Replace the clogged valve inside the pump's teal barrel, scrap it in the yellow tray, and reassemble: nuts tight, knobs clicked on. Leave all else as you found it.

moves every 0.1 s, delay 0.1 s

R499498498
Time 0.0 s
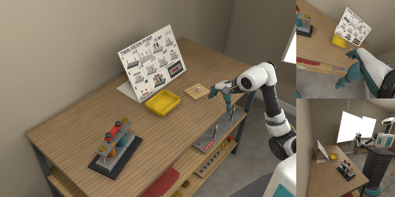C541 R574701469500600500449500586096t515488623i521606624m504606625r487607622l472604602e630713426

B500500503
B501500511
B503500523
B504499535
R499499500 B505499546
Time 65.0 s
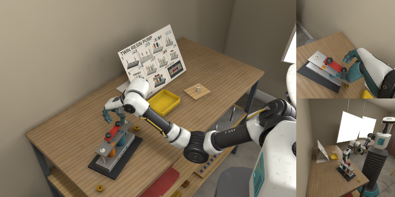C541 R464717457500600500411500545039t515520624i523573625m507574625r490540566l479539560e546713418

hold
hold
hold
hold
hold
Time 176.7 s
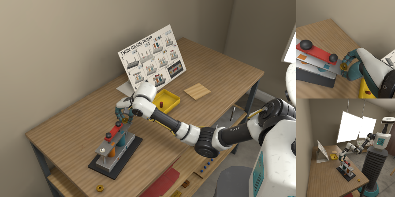C541 R474730475500600500418500558024t512527624i524566625m506565625r490542556l478542551e559717431

Rt501495500i500505500m501505500
Ri500503500
Rt501498500m500502500r500499502l500499501
Rr500499506l501498505
R501498499500496500500t502500500m500501500r500499505l500499504
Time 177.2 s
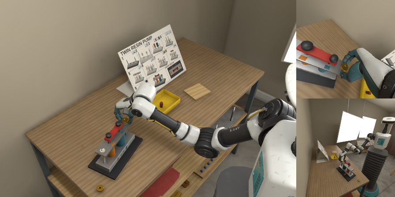C541 R474730475500600500418500558033t514522624i524571625m507570625r490541558l478541552e559717431

R501498499500478500500l500499503
R501498499500457500500r500500502l501498503
R502498500501446500500l501498503
R501498500500447501500r500500502
R501497499500465501500r500500502l500500502
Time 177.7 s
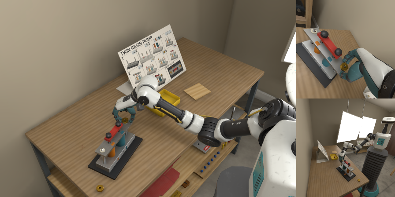C541 R474731475501600501400501494034t515522624i524571625m507571625r491540563l479538558e563711445

R501497498499485501500
Rr500500502
Rl500501501
R501498499
hold
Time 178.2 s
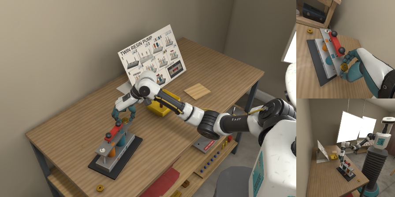C541 R474730475500600500402500481034t515522624i524571625m507571625r491540566l479539560e564709448

hold
Rt500504500i500496500m499496500
hold
Rt500504500i500496500m500496500
Rt500504500i500496500m500496500
hold
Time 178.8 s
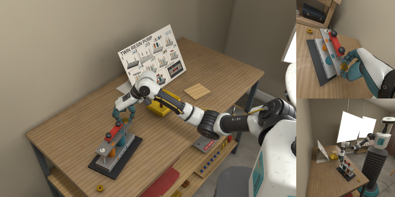C541 R474730475500600500402500481024t515527624i524566625m506566625r491540566l479539560e563709448

Rt502520494i498491498m500491497r500500499l500500499
Rt505540481i497481493m499482491r500500497l500500497
Rt507549472i496475489m499477488l501500497
R500498499501502500500t506544476i497477490m499479489r500500497
R500498499501506500500t506542478i497477491m498478490r500500497l501501498
R500498498500518500500t504538482i497480493m497481492l500500498
R500498499500534500500t504532487i496484495m499485494r499500497l500500498
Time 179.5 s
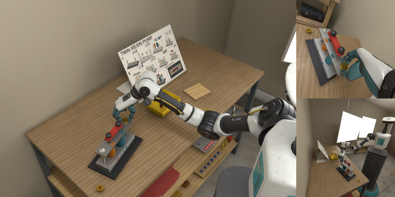C541 R474730475500600500401500487020t514529624i526564625m506565624r491540561l479540556e564711446

R500498499500546500500t504524492i496488497m501489496r499500497l500500498
R500498499501552500500t506517495i497492497m500492497l500501498
R500498500501542500500t510512497i497495498m500494498r500501498l500501498
R500498500501523500500t513509498i498497499m500495498r500501498l500501498
Rt512508499m500496499
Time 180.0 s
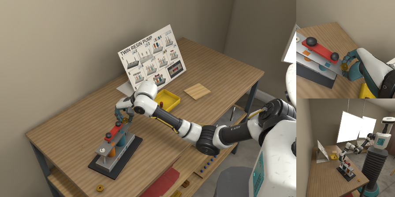C541 R474730475500600500417500556021t508529623i525565625m506565625r490541558l478541552e559717432

Rt511513497i498494498m500495498r500502499l500501499
Rt509521494i498490497m499492497
R500498498t506519494i498491497m500493497r500501500
Rt502506499i500497500m500498500r500499500
Rt500498500i500501500m500502500l500499500
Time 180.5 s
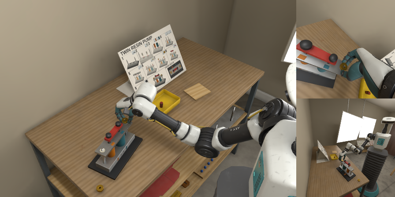C541 R474730476500600500418500558022t513528624i524566625m506564625r490542556l478542551e559717431

Rt500496500i500503500m500504500
Rt501495500i500505500m500506500
hold
Ri500503500r500499502l501500501
Rt501499500r500499504
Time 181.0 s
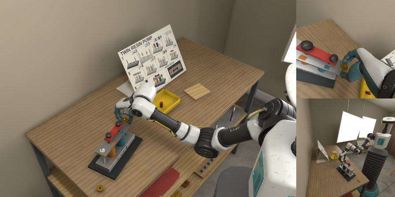C541 R474730475500600500418500558033t513522624i524571626m506570625r490541556l478541551e559717431

R501498499500497500500t501500500l501499505
R501499499500478500500t501500500r500500506l500499504
R501499499500457500500i499500500m500501500
R502498500500446500500r500500504l500500502
R501497500500447500500
